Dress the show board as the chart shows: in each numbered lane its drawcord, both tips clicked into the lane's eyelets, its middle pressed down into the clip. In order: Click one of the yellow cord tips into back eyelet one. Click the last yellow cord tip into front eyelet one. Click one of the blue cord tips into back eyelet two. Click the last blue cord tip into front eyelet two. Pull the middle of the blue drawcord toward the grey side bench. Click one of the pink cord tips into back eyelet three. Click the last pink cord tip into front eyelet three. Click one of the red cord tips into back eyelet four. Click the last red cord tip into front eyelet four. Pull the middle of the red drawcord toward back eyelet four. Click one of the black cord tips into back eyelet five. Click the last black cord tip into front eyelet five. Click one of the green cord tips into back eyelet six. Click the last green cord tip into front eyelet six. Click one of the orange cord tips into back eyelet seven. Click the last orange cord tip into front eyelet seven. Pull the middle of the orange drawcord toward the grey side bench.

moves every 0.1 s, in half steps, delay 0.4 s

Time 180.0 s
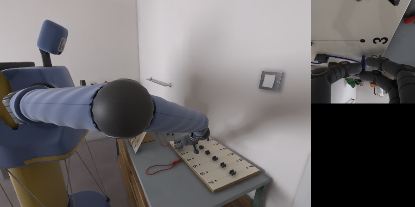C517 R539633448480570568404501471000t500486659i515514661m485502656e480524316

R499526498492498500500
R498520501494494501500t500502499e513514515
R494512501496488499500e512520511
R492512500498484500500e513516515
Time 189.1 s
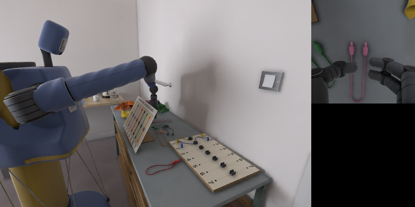C517 R493634562500600500485500599022t500477659i515521660m485522660e484512458

R484506498e502508499
R481500495500498500500e503504497
R484500496
Ri500501500
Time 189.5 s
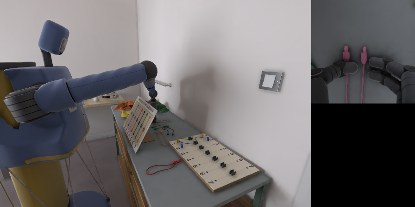C517 R492643562500600499484500599022t500477659i515521660m485522660e485518460

hold
Ri500501501m500501501
Rt500503501i500497501m500496501
Rt500505500i500496500
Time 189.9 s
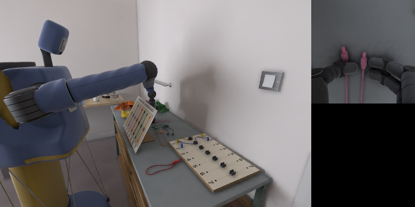C517 R489644562500600500483500599021t500477658i515521660m485521660e485518459

Ri500495500m500495500
Rt500504500i500495500m500495500
Rt500503500i500495500m500495500
Rt500503500i500495500m500495500
Rt500503500i500495500m500495500
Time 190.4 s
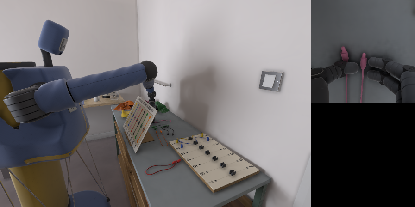C517 R489644562500600500483500599016t500480659i515519660m485519660e485518459

Rt500498500i500501500m500495500
Rm500495500
Rm500495500
Rm500496501
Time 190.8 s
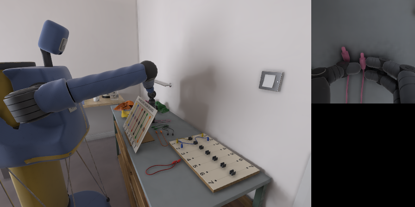C517 R489644562500600500483500599007t500484658i515514660m485513660e485518459

Rm500496501
Rt500502500i500499500m500501500
Rt500504499m500500499
Ri500498499
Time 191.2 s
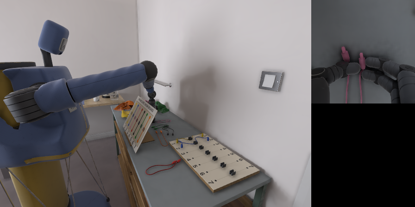C517 R489644562500600500483500599005t500483658i515514659m485507659e485518459

R499492498i500498500
R499484498
R498476500
R498470500t500501500
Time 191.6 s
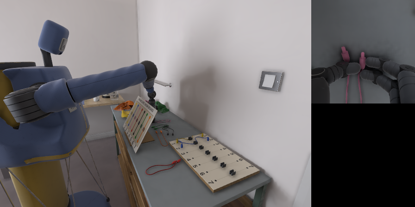C517 R489644562500600500483500599003t500484658i515514659m485505659e485518459

R498464500
R498458500m500499500
R498462500
R498468500
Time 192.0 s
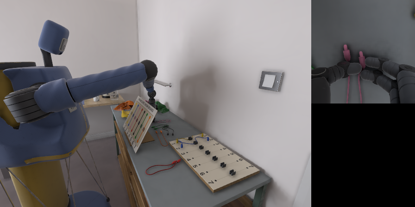C517 R489641562500600500483500599001t500485658i515513660m485505659e485517459

R498482500i500498500
hold
hold
Rt500502499
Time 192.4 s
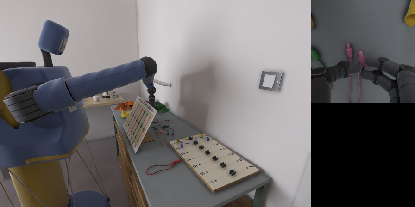C517 R489634562500600500483500599001t500485658i515513660m485505659e484513458

hold
hold
R498510500m500499500
R498524500
